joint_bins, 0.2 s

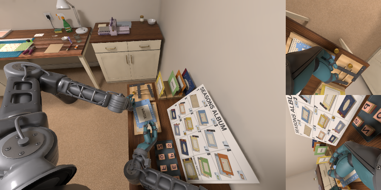R joints 61 2 -116 108 -24 -89 -123, 376 188 122, 60 77 23, 67 -32 -67, 22, tips 15 29 125, 24 65 125, 6 65 125, -10 40 66. L joints 61 87 -90 137 31 -67 -82, 425 395 94, 83 44 -33, 25 24 94, 14, tips 15 -32 124, 24 -61 126, 6 -62 125, -10 -41 66. Torso joints 435. Base. Head 48 55. Camera 209 53 685, 39 43 -82, 74 -67 0

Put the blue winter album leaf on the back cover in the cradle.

128 128 128 128 128 128 128 58 128 128 128 128 128 128 128 128 128 128 128 128 117 145 120 133 106 156 102 39 128 128 128 128 128 128 128 128 128 128 128 128 128 128 128 128 128 128
